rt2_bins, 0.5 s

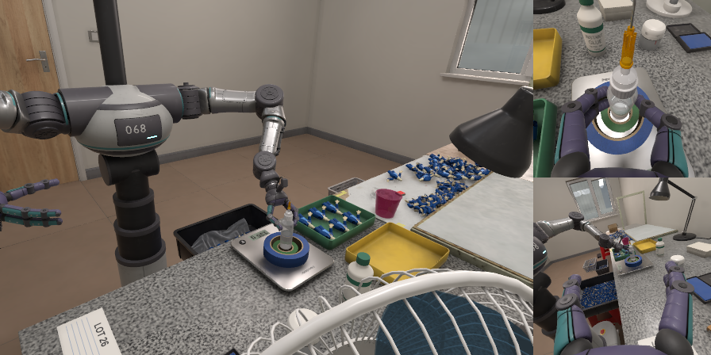R 347 -225 1001, 16 98 -7, 97 -17 -14, 83, tips 0 -50 96, 8 49 97, -8 49 97. L 442 203 841, 79 -24 -57, -30 -95 -1, 23, tips 0 17 96, 8 -18 96, -8 -17 96. Camera 879 -267 1244, -68 62 -40, 66 75 5

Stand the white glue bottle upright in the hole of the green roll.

0 128 128 128 128 128 128 0 128 128 128 128 128 128 128 128 128 128 128 112 128 128 128 228 128 128 128 128 128 128 128 128 128
